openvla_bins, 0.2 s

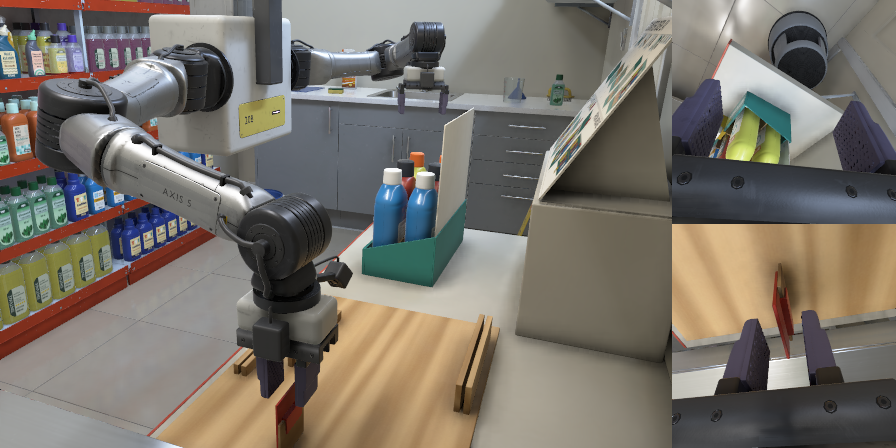R -51 175 628, -1 95 32, 93 12 -35, 30. L 219 -294 1462, -2 95 32, 100 0 6, 94. Camera 461, 2 -95 -32

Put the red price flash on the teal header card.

128 137 131 126 128 128 1 128 128 128 128 128 128 255
